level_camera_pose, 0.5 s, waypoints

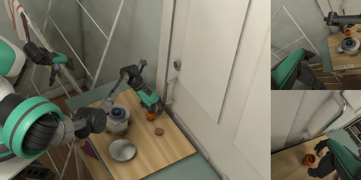R 111 1535 1297, 1 100 0, 88 0 -48, 60, tips 15 9 124, 23 84 125, 6 84 125, -10 40 66, -21 39 59. L -266 1330 1291, 0 100 0, -64 0 -77, 96, tips 15 12 123, 21 -106 124, 4 -106 125, -13 -107 122, -28 -104 102. Base. Camera 1621, 2 74 68, 100 -3 0
R528884574501600500588500452060t500500500i500500500m500500500r500500500l500500500 L434832573500600500436500423096t500500500i500500500m500500500r500500500l500500500 B500500500

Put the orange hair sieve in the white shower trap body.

R528889574501600500588500452040t501509500i500494500m500494500r499500498
